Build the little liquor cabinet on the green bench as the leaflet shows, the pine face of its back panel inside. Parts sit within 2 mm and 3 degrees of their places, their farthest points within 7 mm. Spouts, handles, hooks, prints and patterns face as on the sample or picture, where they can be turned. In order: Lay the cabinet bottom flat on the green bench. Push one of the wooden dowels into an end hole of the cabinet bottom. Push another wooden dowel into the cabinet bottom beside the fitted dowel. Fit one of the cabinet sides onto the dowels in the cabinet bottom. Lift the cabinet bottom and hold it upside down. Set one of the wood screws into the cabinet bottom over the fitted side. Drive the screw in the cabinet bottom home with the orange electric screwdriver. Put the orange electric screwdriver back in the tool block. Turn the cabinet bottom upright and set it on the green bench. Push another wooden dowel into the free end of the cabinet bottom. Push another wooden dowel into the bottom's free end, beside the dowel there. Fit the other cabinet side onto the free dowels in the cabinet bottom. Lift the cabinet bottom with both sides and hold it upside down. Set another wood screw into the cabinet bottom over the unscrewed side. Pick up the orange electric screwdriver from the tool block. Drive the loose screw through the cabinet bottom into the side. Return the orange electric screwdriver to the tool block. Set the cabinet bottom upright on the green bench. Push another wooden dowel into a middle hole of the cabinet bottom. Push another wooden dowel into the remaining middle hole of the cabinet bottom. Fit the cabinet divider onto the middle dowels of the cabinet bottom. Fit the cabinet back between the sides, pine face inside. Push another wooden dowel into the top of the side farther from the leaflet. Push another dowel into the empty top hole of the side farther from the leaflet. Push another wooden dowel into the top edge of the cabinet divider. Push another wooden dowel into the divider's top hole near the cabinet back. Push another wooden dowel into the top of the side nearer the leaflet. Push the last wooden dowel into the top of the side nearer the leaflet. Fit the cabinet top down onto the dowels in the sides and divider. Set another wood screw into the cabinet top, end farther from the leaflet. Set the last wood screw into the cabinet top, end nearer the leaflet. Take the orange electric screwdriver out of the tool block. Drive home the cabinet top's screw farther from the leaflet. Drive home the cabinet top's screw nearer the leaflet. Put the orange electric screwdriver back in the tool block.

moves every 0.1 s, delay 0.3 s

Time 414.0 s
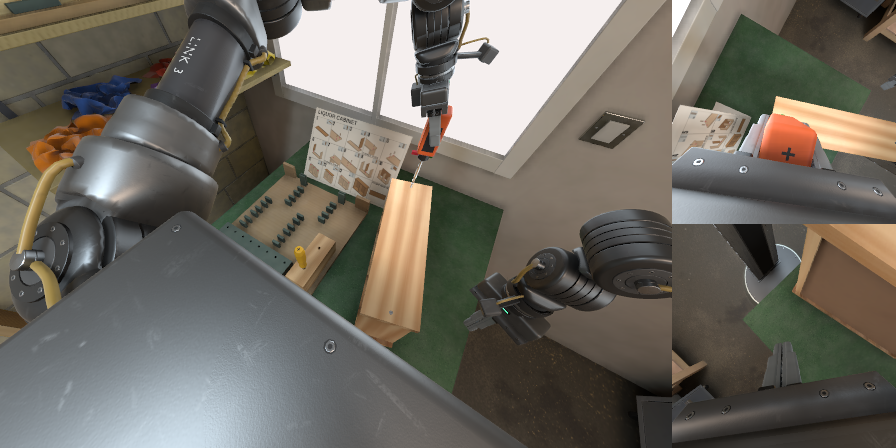C556 R572634274478597488453500588000e636549251 L558581365532594491470501405042e475515356 E534555

hold
hold
hold
hold
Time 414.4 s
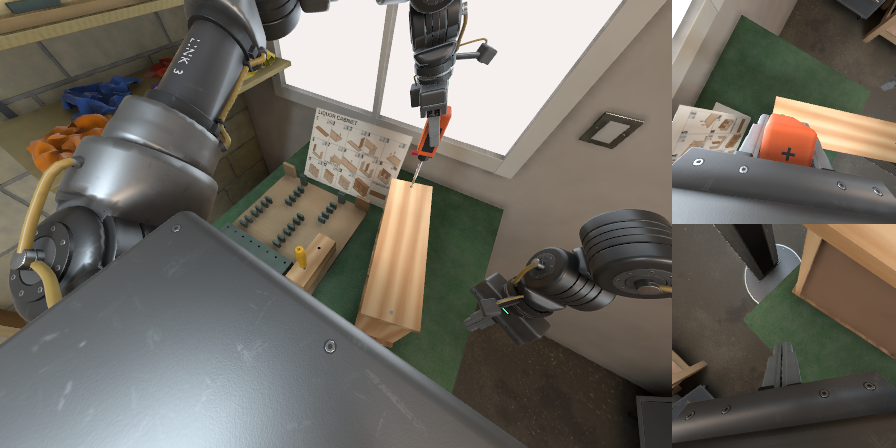C556 R572634274478597488453500588000e637549251 L558581365533594491471501404042e474515357 E534555

hold
hold
hold
L500507499
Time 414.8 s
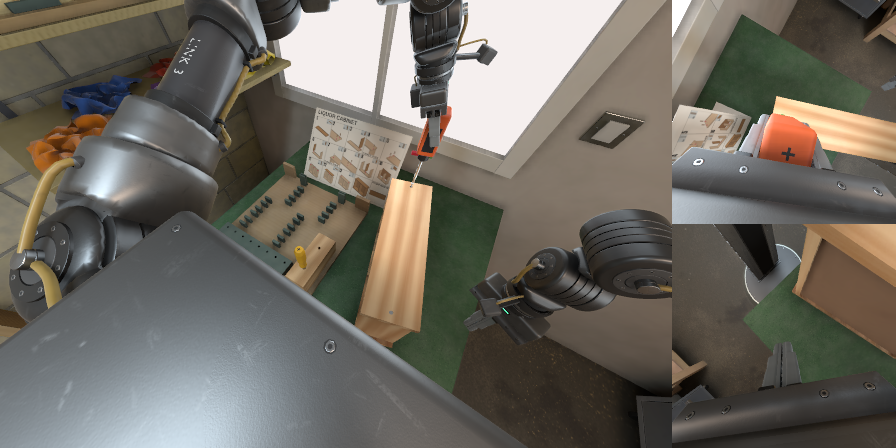C556 R572634274478597488453500588000e636549251 L558581365533594491471501404042e475515357 E534555

hold
L500507500
L500507500
hold
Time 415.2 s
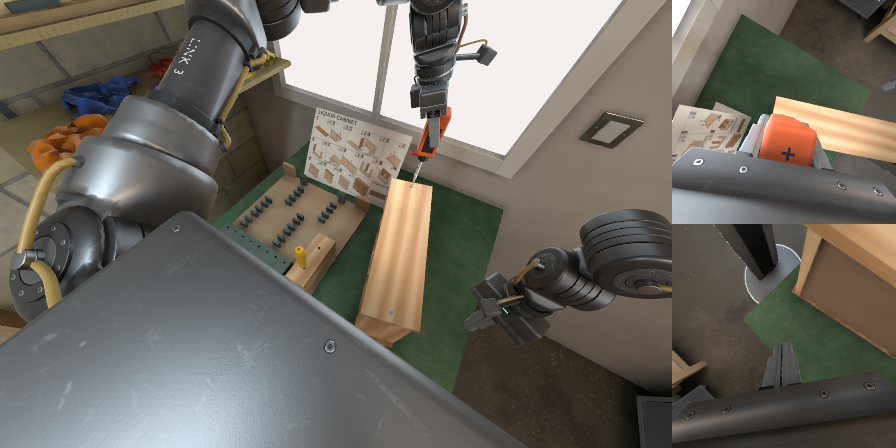C556 R572634274478597488453500588000e636549251 L558581365533594491471501404042e474516357 E534555

L500508499
hold
hold
L500508500
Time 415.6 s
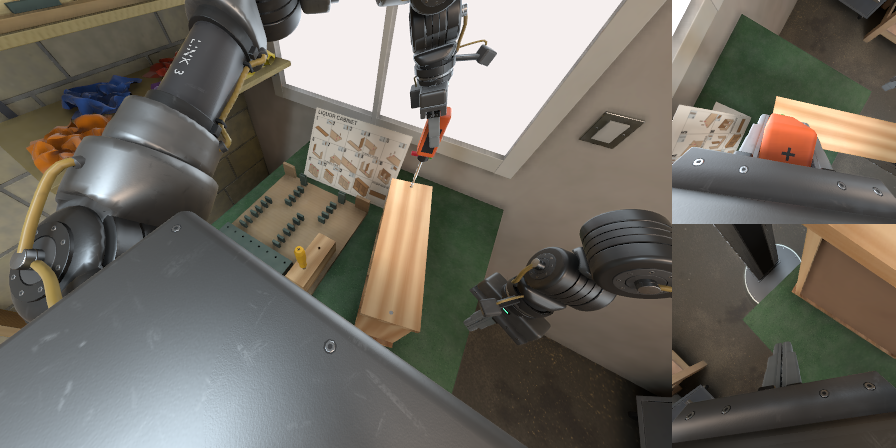C556 R572634274478597488453500588000e636549251 L558581365533594491471501404042e475516357 E534555

hold
hold
L500508499
hold
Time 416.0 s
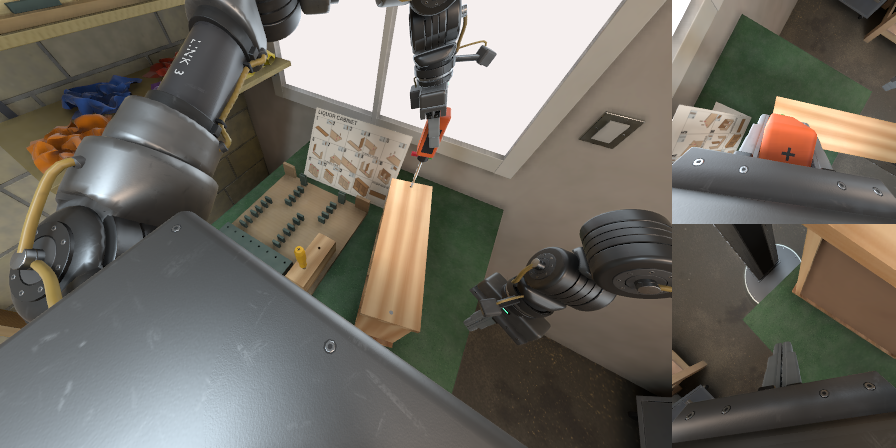C556 R572634274478597488453500588000e637549251 L558581365533594491471501404042e474516357 E534555

L500508499
L500508500
L500509500
hold
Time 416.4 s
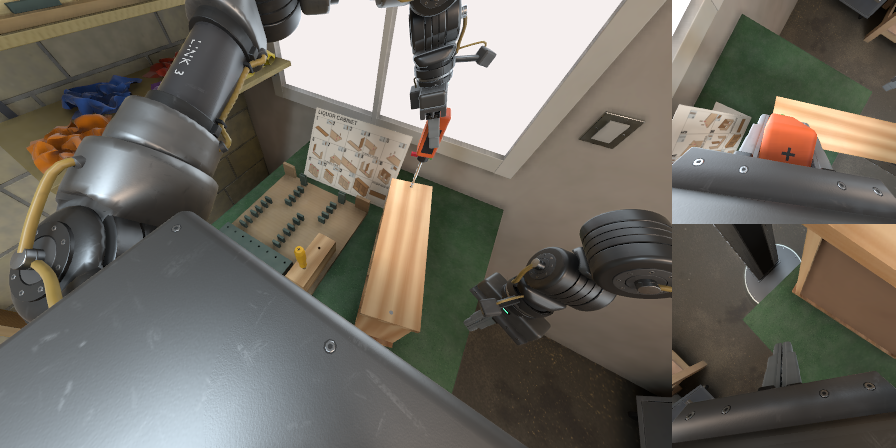C556 R572634274478597488453500588000e637549251 L558582365533594491471501404042e474516357 E534555

hold
hold
L500509500
hold
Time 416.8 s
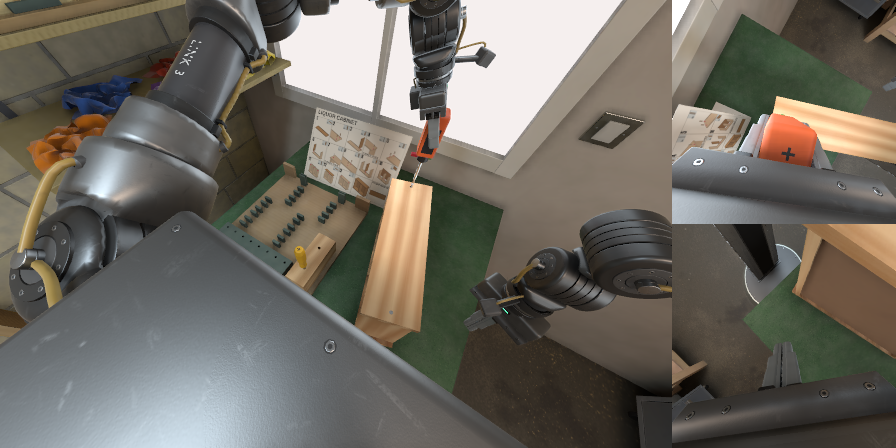C556 R572634274478597488453500588000e637549251 L558582365533594491471501404042e474516357 E534555

L500509499
hold
L500509500
L500509500
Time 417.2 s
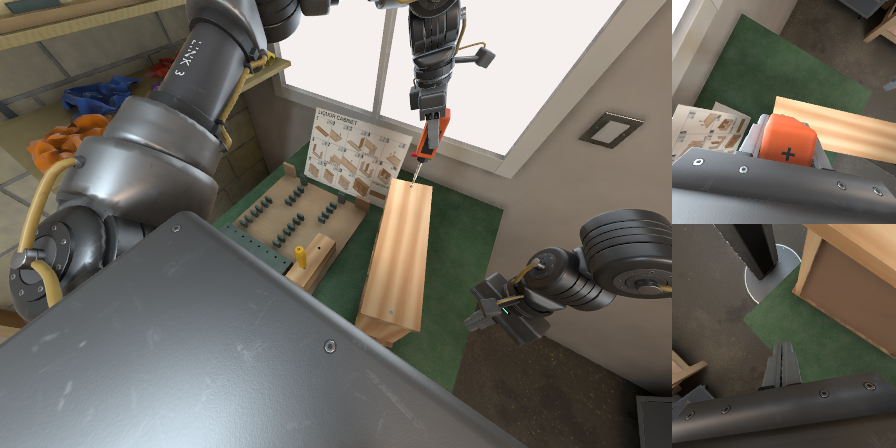C556 R572634274478597488453500588000e637549251 L558582366533594491471501404042e474516357 E534555

hold
L500510499
hold
hold
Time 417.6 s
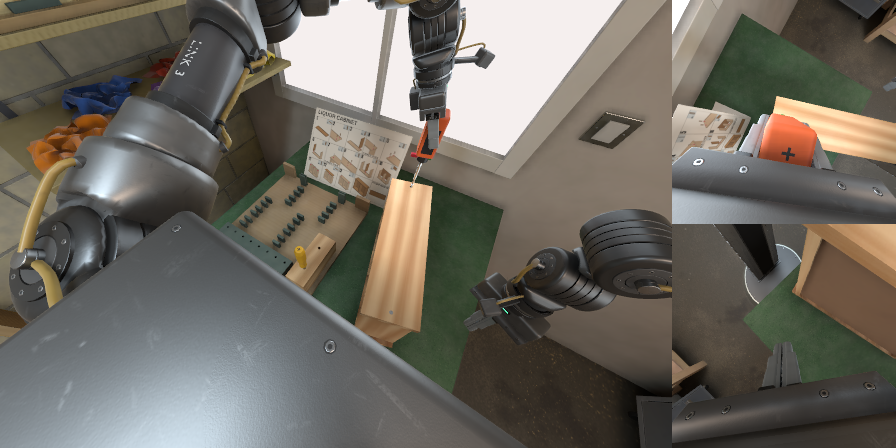C556 R572634274478597488453500588000e637549251 L558582365533594491471501404042e474516357 E534555

L500510500
hold
L500510500
hold
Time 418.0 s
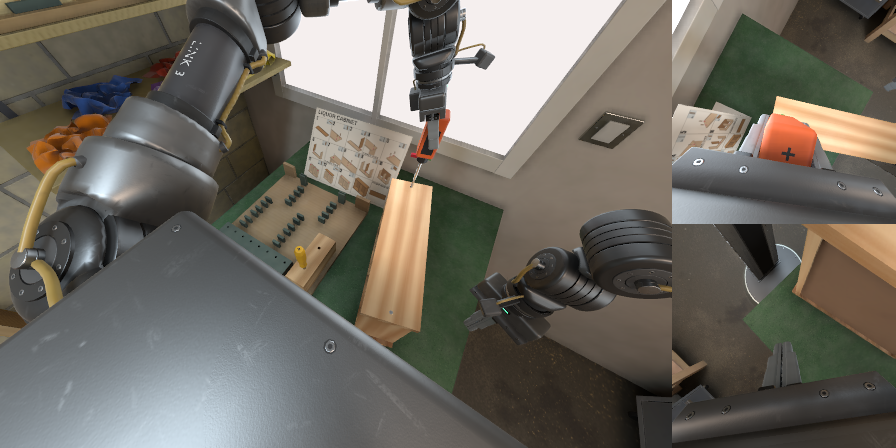C556 R572634274478597488453500588000e637549251 L558582365533594491471501404042e474517357 E534555

L500510500
hold
L500510500
L500511499
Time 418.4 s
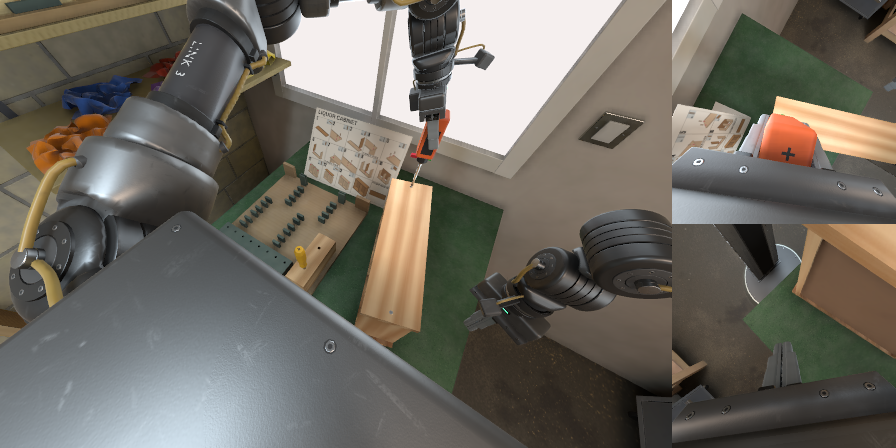C556 R572634274478597488453500588000e637549251 L558583366533594491471501404042e474517357 E534555

hold
hold
L500511500
hold
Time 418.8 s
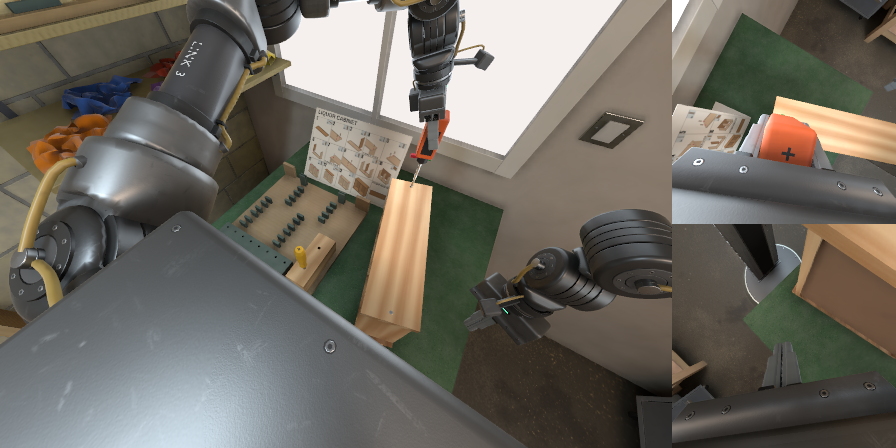C556 R572634274478597488453500588000e637549251 L558583365533594491471501404042e474517357 E534555

hold
L500511500
hold
L500511500
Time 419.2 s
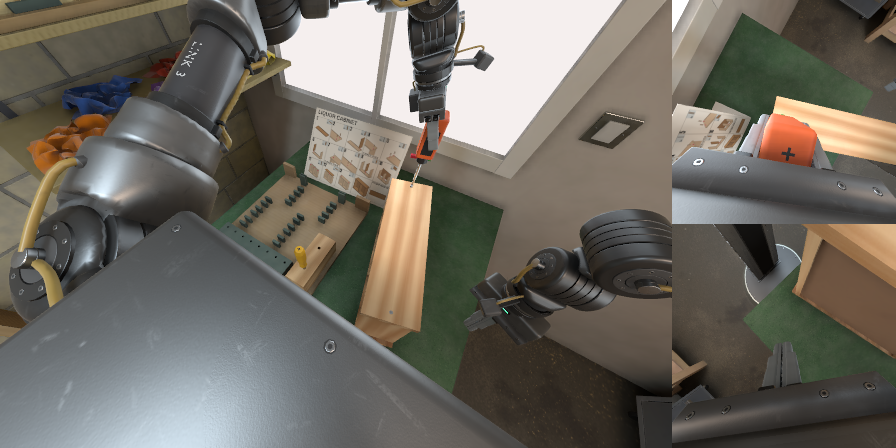C556 R572634274478597488453500588000e637549251 L558583366533594491471501404042e474517358 E534555

hold
L500511500
L500512500
hold
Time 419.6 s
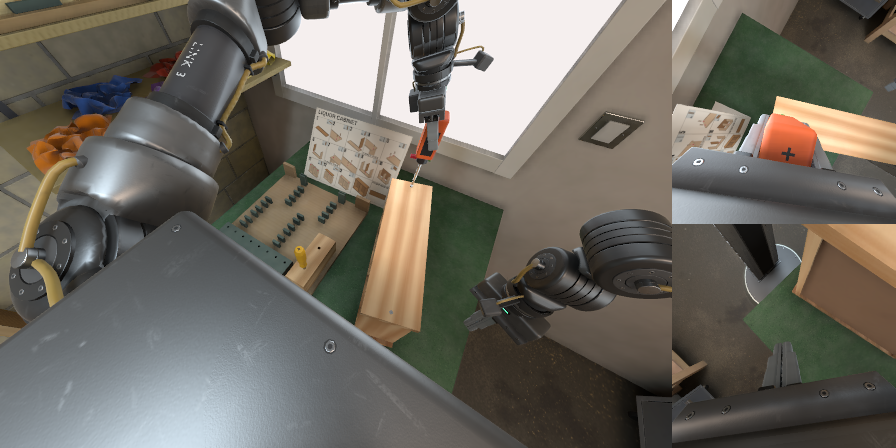C556 R572634274478597488453500588000e637549251 L558583366533594491471501404042e474517358 E534555

hold
hold
L500512500
hold
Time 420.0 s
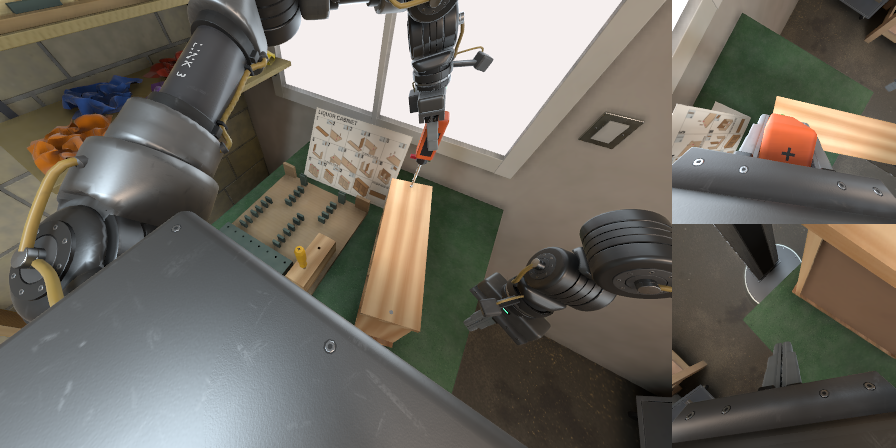C556 R572634274478597489453500588000e637549251 L558583366533594491471501404042e474517358 E534555

hold
L500512500
hold
L500512500
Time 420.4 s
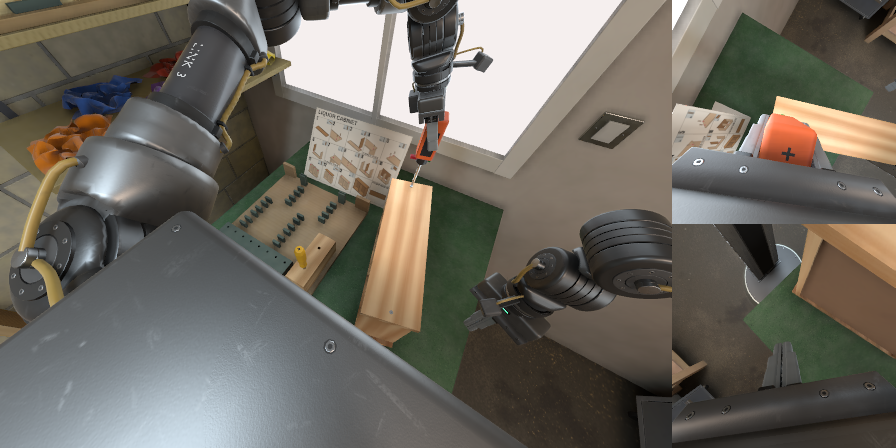C556 R572634274478597488453500588000e637549251 L558584366533594491471501404042e474517358 E534555

hold
L500513500
hold
hold
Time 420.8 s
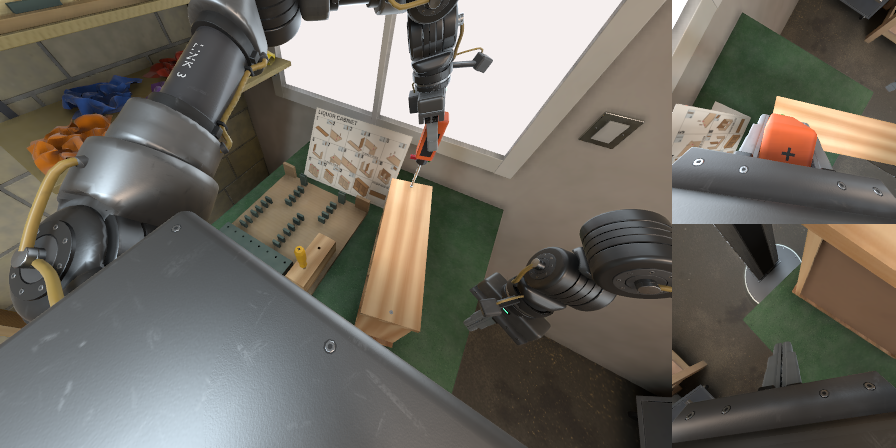C556 R572634274478597488453500588000e637549251 L558584366533594491471501404042e474518358 E534555

L500513500
hold
L500513500
hold
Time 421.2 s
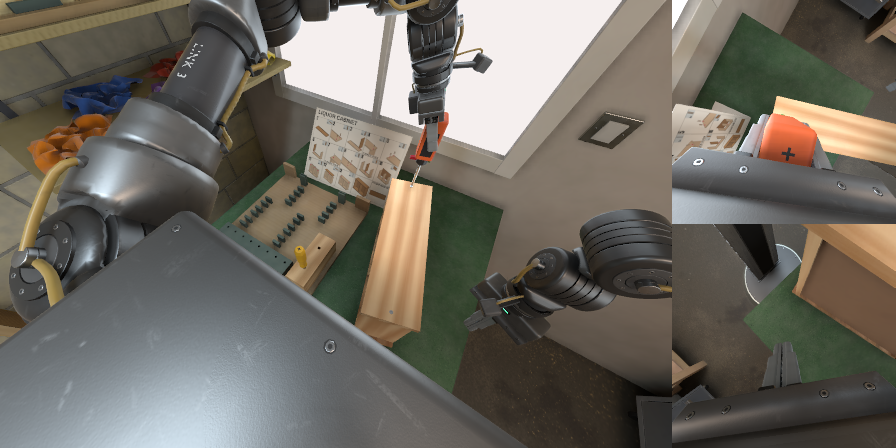C556 R572634274478597489453500588000e637549251 L558584366533594491472501404042e474518358 E534555

L500513500
hold
L500514500
hold
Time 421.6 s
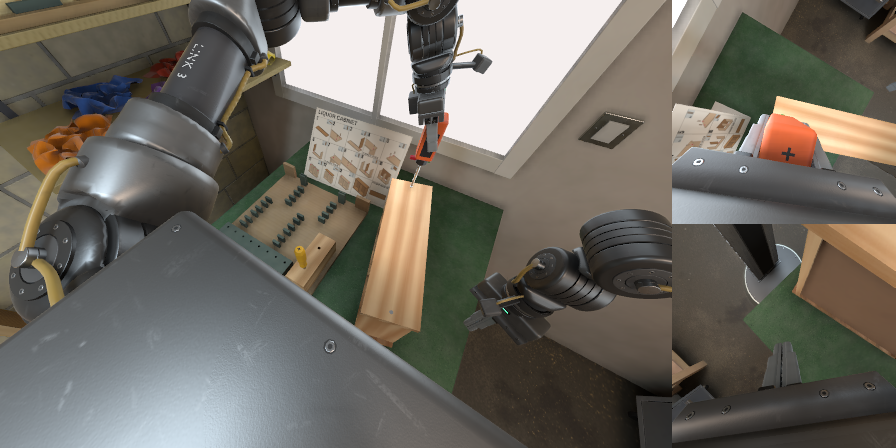C556 R572634274478597489453500588000e637549251 L558584366533594492472501404042e474518358 E534555

hold
hold
hold
hold
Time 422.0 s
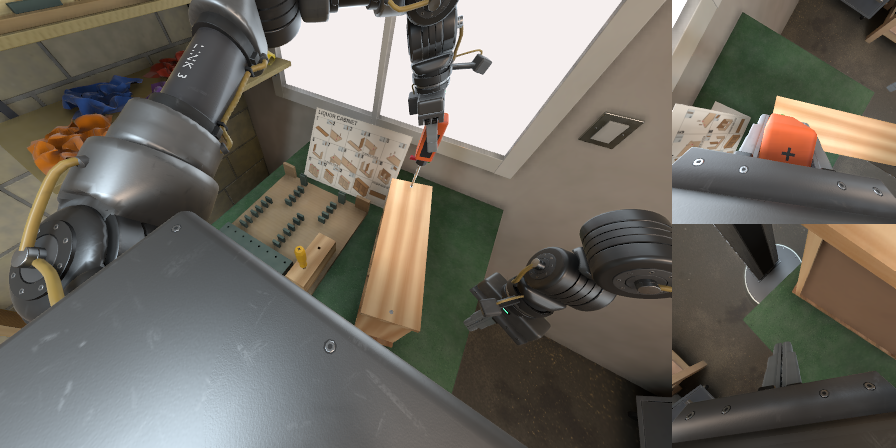C556 R572634274478597489453500588000e637549251 L558584366533594492472501404042e474518358 E534555

hold
hold
hold
hold
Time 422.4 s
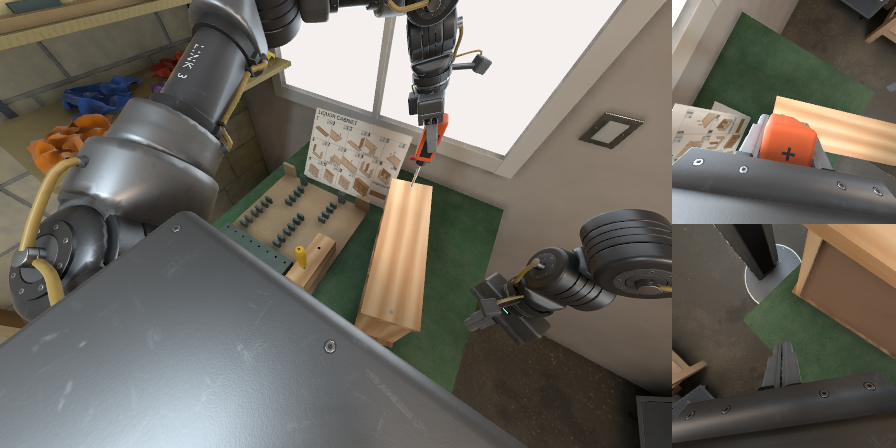C556 R572634274478597488453500588000e637549251 L558585366533594492472501404042e474518358 E534555

hold
hold
hold
hold
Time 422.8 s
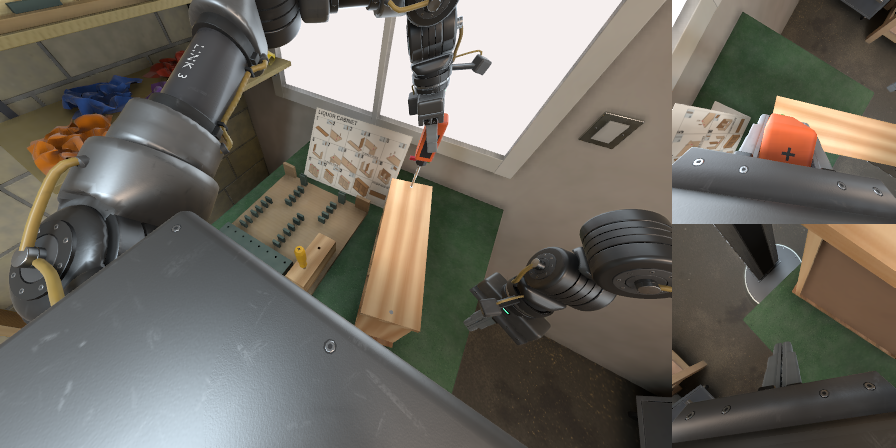C556 R572634274478597488453500588000e637549251 L558585366533594492472501404042e474518358 E534555

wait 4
L500502500
L500490499
L496479498
L489473494500501501500
L473480488500502500500e473487502
L459492483500504499500e457495508
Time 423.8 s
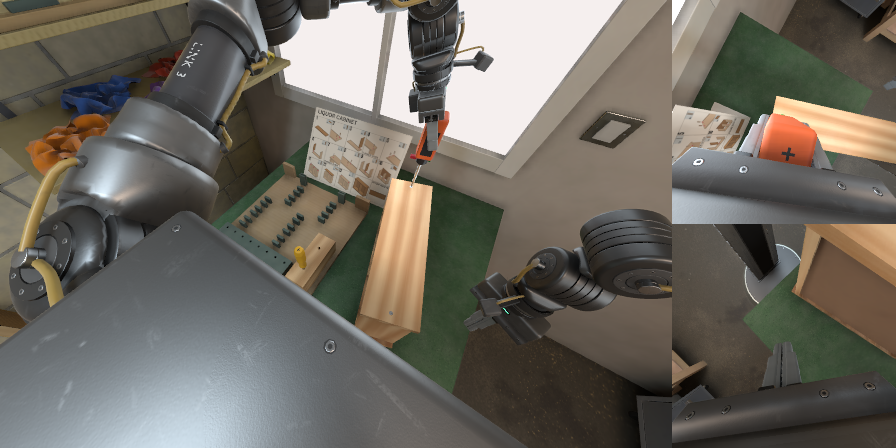C556 R572634274478597488453500588000e636549250 L557583365532594490470500405042e474517356 E534555

L450503481500504500500e448504511
L447508481500504500500e447507509
L447513481499505500500e448510507
L449516480499505500500e449513505
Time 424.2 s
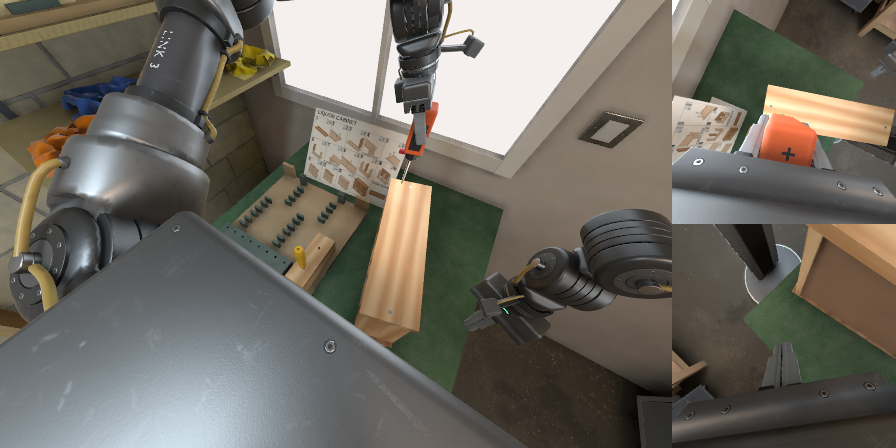C556 R572634274478597488453500588000e636549251 L545577360532594489467500406042e464513358 E534555

L451520479499505500500e452516503
L452525479500505500500e455518501
L454530481500505500500e457522500
L456535483499505500500e460523498
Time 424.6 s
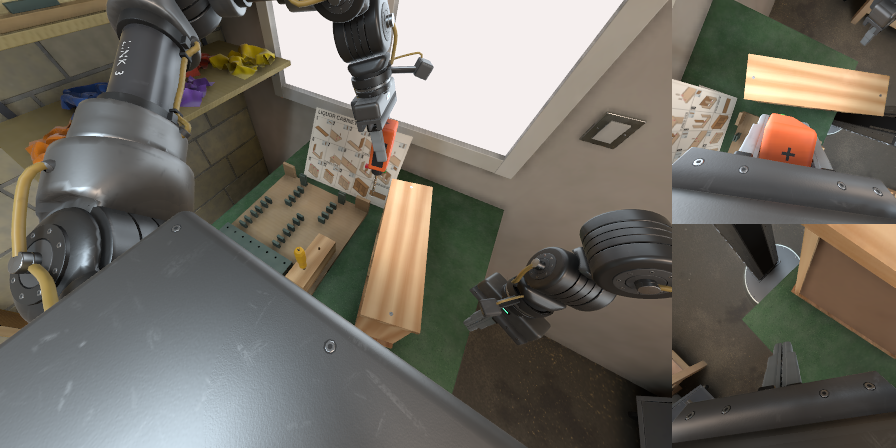C556 R572634274478597488453500588000e636549250 L524583352531594487461500408042e443517360 E534555

L462538485499505500500
L465542486499504500500
L469545487500504500500
L472546488500505500500
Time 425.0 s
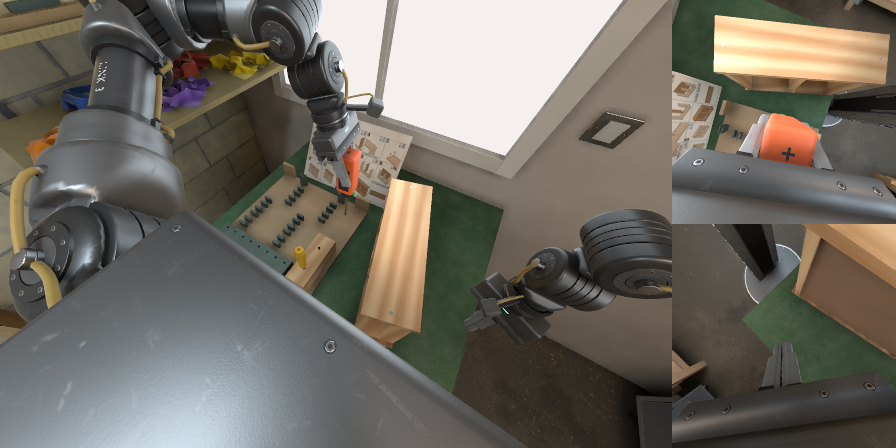C556 R572634274478597488453500588000e637549250 L506596345531594484455500411042e426525361 E534555

L477547490500505500500
L481545492500504500500
L486535494500503500500
L491523496
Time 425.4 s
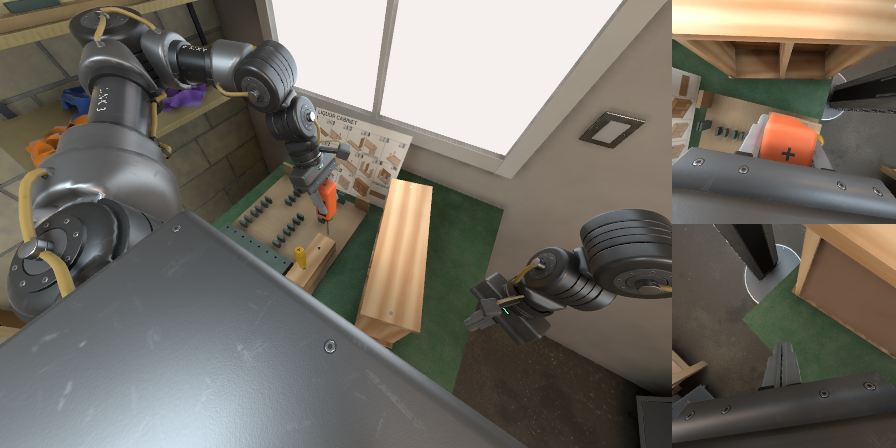C556 R572634274478597488453500588000e636549250 L494615340530594482449500414042e414538360 E534555

L496511498500501500500
hold
hold
hold
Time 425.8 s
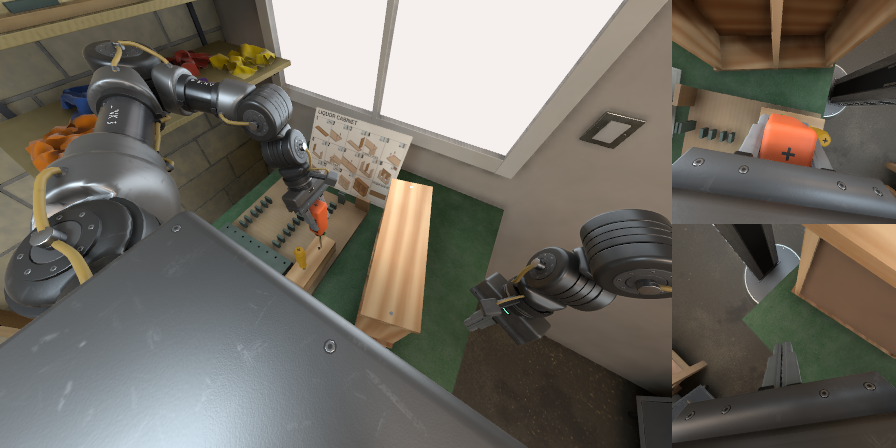C556 R572634274478597488453500588000e636549250 L489628338529594481446500416042e410547359 E534555

L498502502500500501500e500496501
L496506504501500501500
L496508504
L497508503
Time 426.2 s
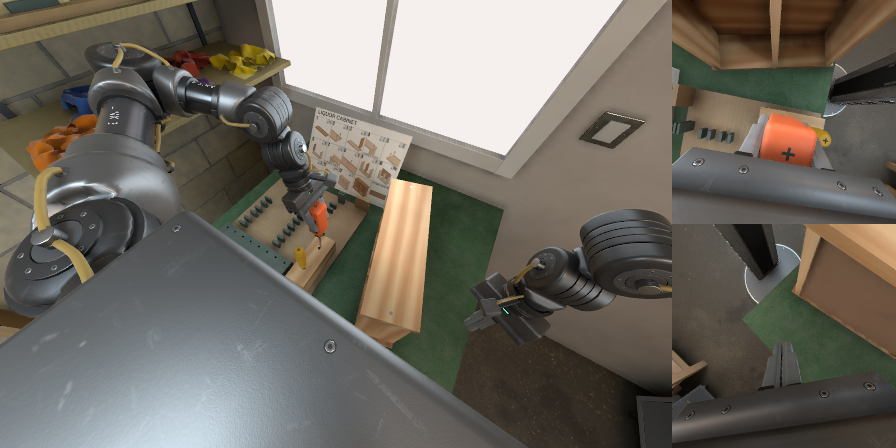C556 R572634274478597488453500588000e636549250 L489628338529594481445500416042e410548359 E534555

L498507501
L499506500
L500504500
hold
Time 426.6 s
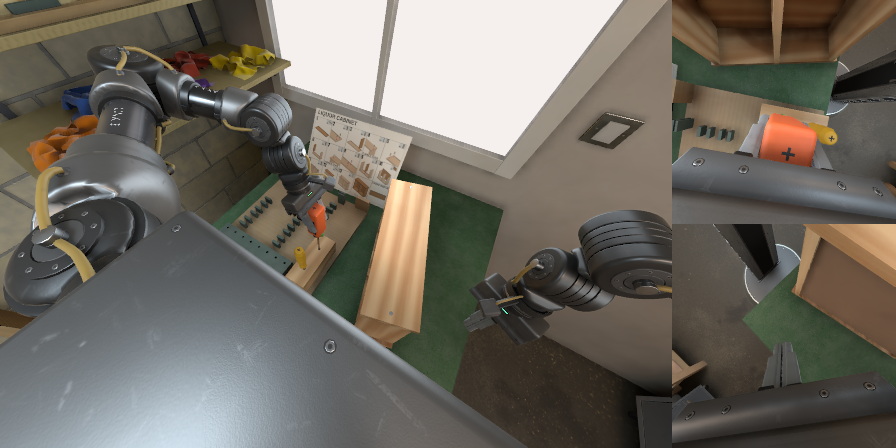C556 R572634274478597488453500588000e636549250 L487633339529594481445500416042e410549359 E534555

hold
hold
R500500499500500500540 L500504499
L500510499
R500500500 L500514500
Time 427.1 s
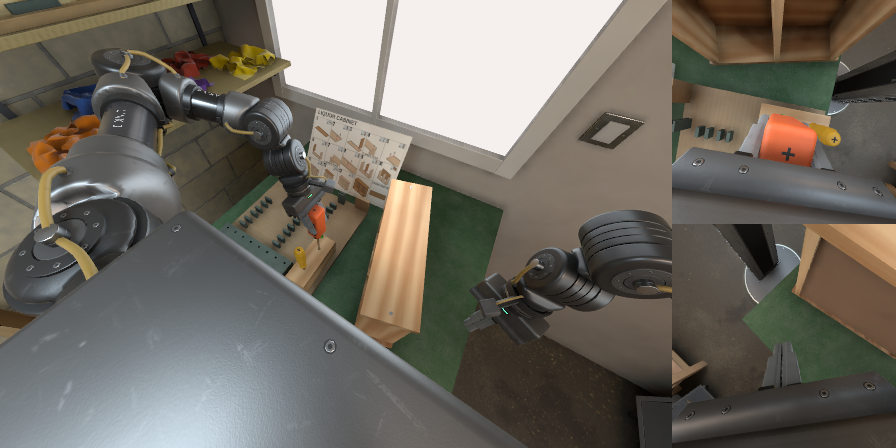C556 R572634274478597488453500588000e636549250 L487634339529594481445500416042e410550359 E534555

L500515500
L500515500
L500514499
L500513499
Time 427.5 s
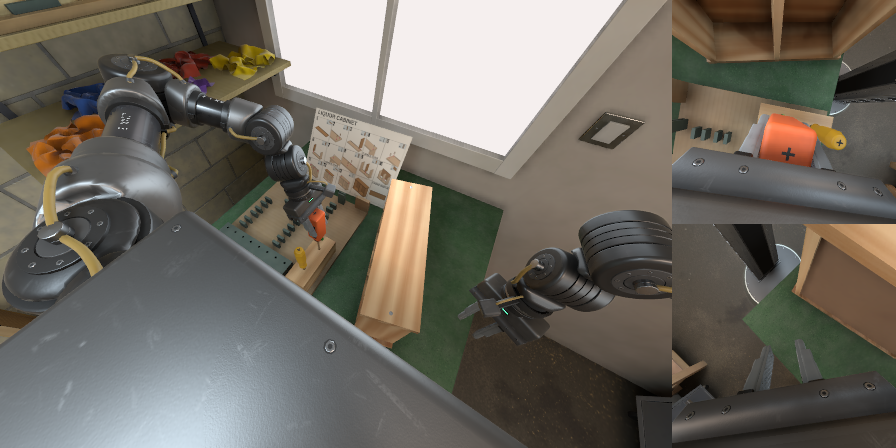C556 R572634274478597488453500588038e636549250 L487639339529594481445500416042e410552359 E534555

L500512499
L500510500
L500508500500500500524
L500504500
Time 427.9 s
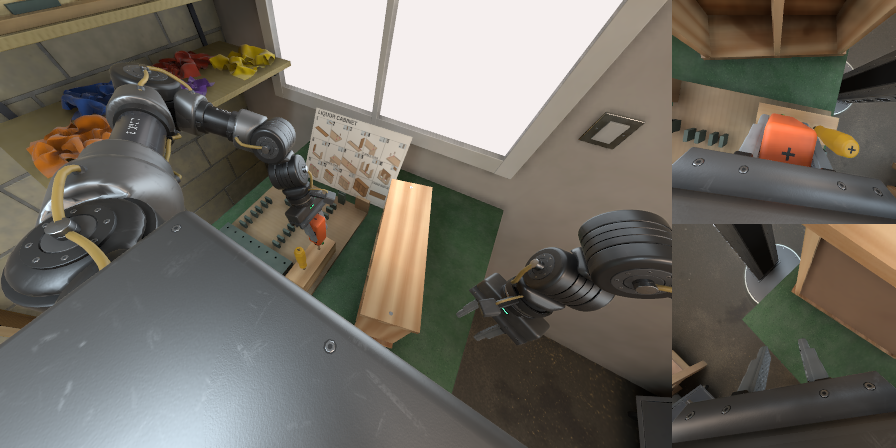C556 R572634274478597488453500588040e636549250 L487645339528594481446500416042e411556359 E534555

hold
hold
hold
hold
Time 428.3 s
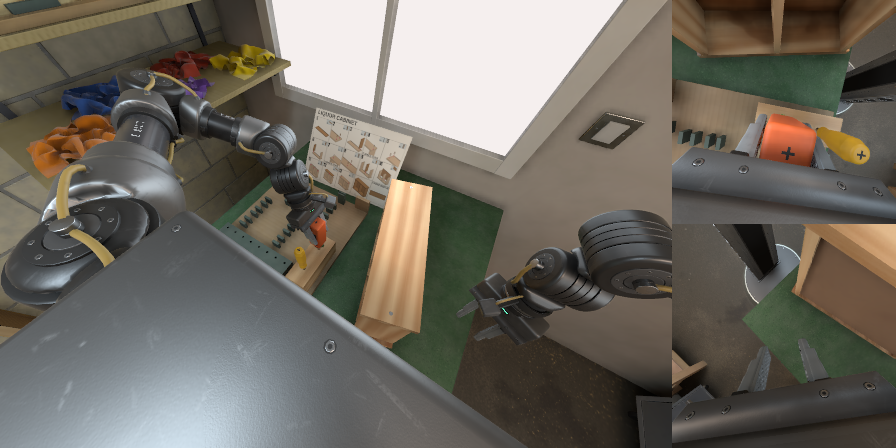C556 R572634274478597488453500588040e636549250 L487648339528594481445500416054e412558360 E534555

L500499500
L500492500
L500482499
L500471499
L500464499
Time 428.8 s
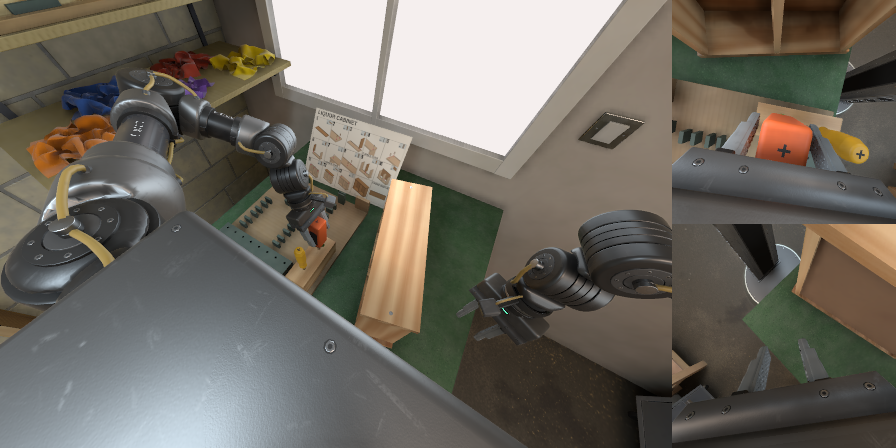C556 R572634274478597488453500588040e636549251 L487648339528594481445500416066e412558360 E534555

L501461500e496474499
L500463500e499476497
Re501497500 L500471500
L500481500
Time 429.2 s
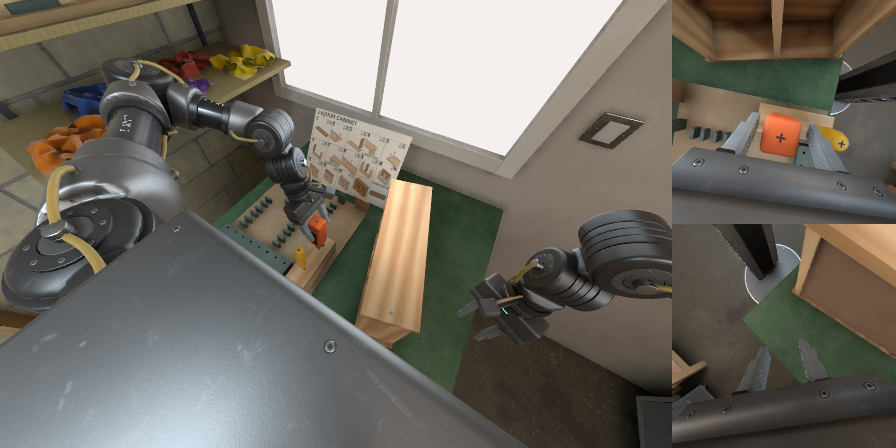C556 R572634274478597488453500588040e636549251 L487637339529594482446500416066e410553359 E534555

R500499500 L500491500
L500498500
hold
hold
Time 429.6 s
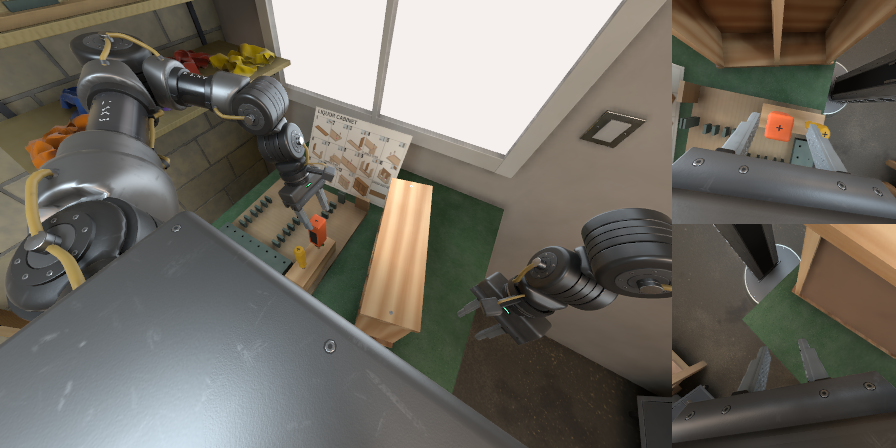C556 R572633274478597488453500588040e636548251 L487624340529594482446500416066e408544358 E534555

L500500499
hold
hold
hold
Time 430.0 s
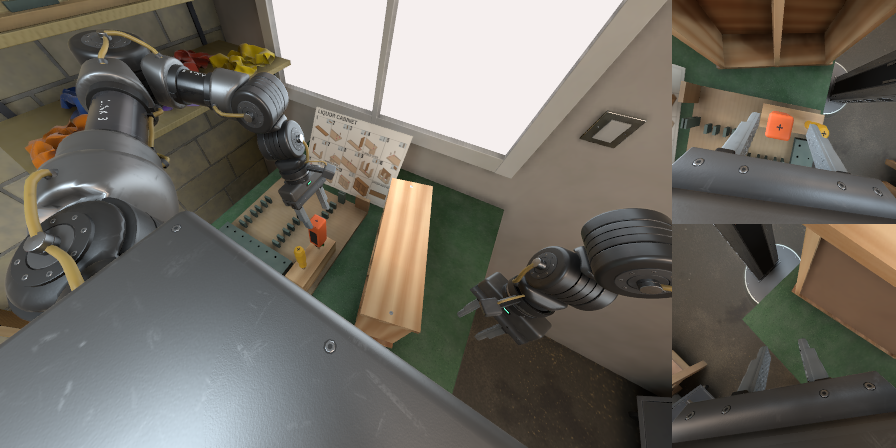C556 R572633274478597488453500588040e636548251 L487624339528594481446500416066e408544358 E534555

hold
hold
hold
hold
